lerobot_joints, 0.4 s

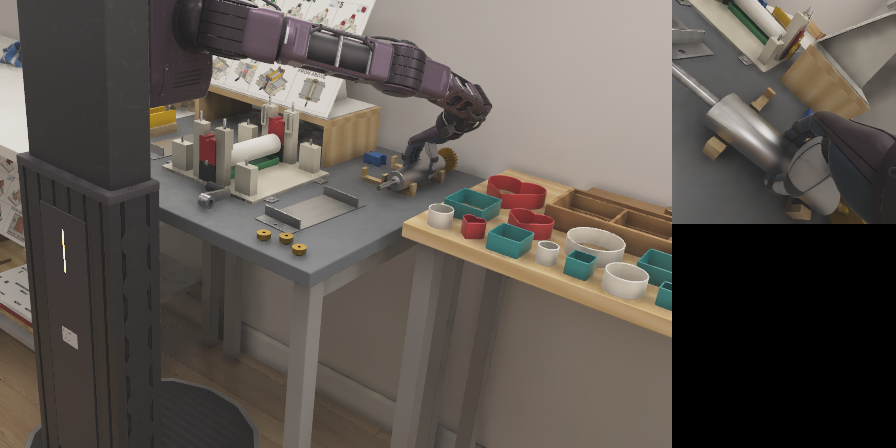R joints 76 44 -102 44 138 -73 -105, 534 -297 849, 0 0 -100, 0 100 0, 36, tips 13 15 104, 18 63 105, 3 64 105, -11 65 102, -23 73 92. Torso joints 673. Base. Camera -863 -1088 1415, 74 53 -40, 61 -79 8
{"j1.pos": 76.4, "j2.pos": 44.4, "j3.pos": -102.2, "j4.pos": 43.8, "j5.pos": 138.1, "j6.pos": -73.5, "j7.pos": -104.7, "grip.pos": 45, "thumb_x.pos": 12.8, "thumb_y.pos": 15.0, "thumb_z.pos": 104.2, "index_x.pos": 17.8, "index_y.pos": 63.5, "index_z.pos": 105.3, "middle_x.pos": 3.3, "middle_y.pos": 64.1, "middle_z.pos": 105.3, "ring_x.pos": -10.6, "ring_y.pos": 65.0, "ring_z.pos": 102.1, "little_x.pos": -22.9, "little_y.pos": 72.8, "little_z.pos": 91.7, "t1.pos": 673.4, "forward.pos": 0.0, "left.pos": 0.0, "turn_left.pos": 0.0}

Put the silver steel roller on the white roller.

{"j1.pos": 85.7, "j2.pos": 52.1, "j3.pos": -102.7, "j4.pos": 60.3, "j5.pos": 134.3, "j6.pos": -73.2, "j7.pos": -93.4, "grip.pos": 26, "thumb_x.pos": 14.8, "thumb_y.pos": 43.8, "thumb_z.pos": 95.4, "index_x.pos": 16.7, "index_y.pos": 46.5, "index_z.pos": 101.4, "middle_x.pos": 4.1, "middle_y.pos": 54.1, "middle_z.pos": 102.3, "ring_x.pos": -10.5, "ring_y.pos": 60.8, "ring_z.pos": 101.4, "little_x.pos": -22.8, "little_y.pos": 70.2, "little_z.pos": 91.7, "t1.pos": 673.0, "forward.pos": -0.1, "left.pos": 0.1, "turn_left.pos": 0.0}
